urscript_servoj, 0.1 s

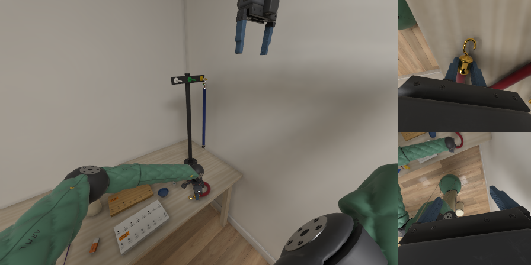R joints 18 130 15 111 -40 103 -153, 445 -463 828, 0 0 -100, 0 -100 0, 110. L joints 81 -15 -117 71 -91 64 158, 640 -377 20, 0 0 -100, 94 -34 0, 28. Torso joints 719. Camera 137 -60 789, 74 -49 -45, -56 -83 0
servoj([0.3101, 2.2741, 0.2686, 1.9457, -0.6960, 1.7978, -2.6761]) # right
rq_move(0) # right
servoj([1.4176, -0.2534, -2.0400, 1.2362, -1.5815, 1.1133, 2.7545]) # left
rq_move(191) # left
set_torso([0.719])

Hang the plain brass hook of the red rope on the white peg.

servoj([0.3113, 2.2741, 0.2686, 1.9467, -0.6957, 1.7979, -2.6754]) # right
servoj([1.4540, -0.2463, -2.0228, 1.2683, -1.5744, 1.1329, 2.7621]) # left
rq_move(254) # left
